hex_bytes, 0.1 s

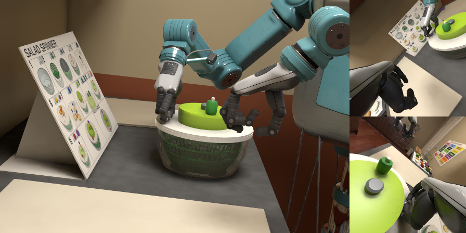R 11 289 1080, 0 100 0, -27 0 -96, 2, tips 17 34 106, 18 57 108, 7 45 62. L 152 226 800, 0 100 0, 97 0 -23, 10, tips 18 -29 107, 18 -65 108, 7 -44 74. Base. Camera 402, 3 25 97, 99 -11 0

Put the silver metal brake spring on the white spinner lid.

7FF80080E800800800FFC7FE7E280780082480D800800800800800800800800800E5D800800800800800800800800800800800800
